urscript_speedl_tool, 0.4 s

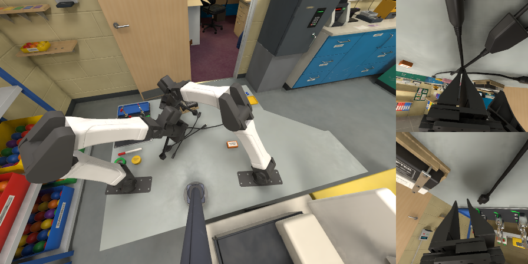R -138 574 536, -44 81 38, -17 34 -92, 22. L -83 597 357, 44 77 46, -76 5 65, 5. Camera 633, 0 83 56, 100 0 0

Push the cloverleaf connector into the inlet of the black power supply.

speedl(in_tool([0.004, 0.007, 0.050, -0.01, 0.01, -0.01]), a=5) # right
rq_move(180) # right
speedl(in_tool([0.000, 0.000, 0.000, 0.00, 0.00, 0.00]), a=5) # left
rq_move(255) # left
